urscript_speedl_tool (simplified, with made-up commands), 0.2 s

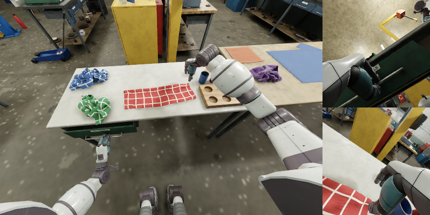R 204 540 642, 1 100 0, -10 0 99, 61, tips 21 17 153, 30 99 154, 6 99 154. L -396 783 256, -11 27 96, 2 96 -27, 0, tips 22 -43 153, 31 -62 154, 7 -62 154. Base. Camera 1444, 0 84 55, 100 0 0

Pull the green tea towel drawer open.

right: speedl(in_tool([0.000, 0.000, 0.000, 0.00, 0.00, 0.00]), a=5)
right: rq_move(125)
right: set_thumb([0.000, 0.000, 0.000])
right: set_index([0.000, 0.000, 0.000])
right: set_middle([0.000, 0.000, 0.000])
left: speedl(in_tool([0.000, 0.000, 0.000, 0.00, 0.00, 0.00]), a=5)
left: rq_move(255)
left: set_thumb([0.000, 0.000, 0.000])
left: set_index([0.000, 0.000, 0.000])
left: set_middle([0.000, 0.000, 0.000])
set_base([0.000, 0.000, 0.00])
